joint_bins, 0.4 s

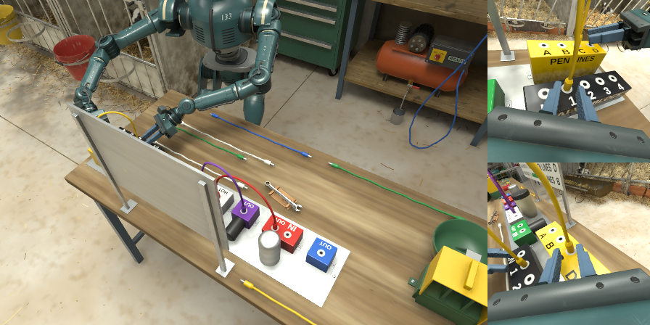R joints 71 52 -75 63 -45 36 -64, 686 -308 948, 69 60 -41, 66 -75 1, 27. L joints 74 7 -92 71 -147 22 48, 612 -161 911, 60 -69 -41, -76 -65 0, 27. Torso joints 354. Base. Camera 1458 495 1889, -62 -19 -76, -23 97 -6

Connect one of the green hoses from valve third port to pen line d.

135 183 124 197 120 122 157 63 144 156 119 176 143 151 133 63 127 128 128 128
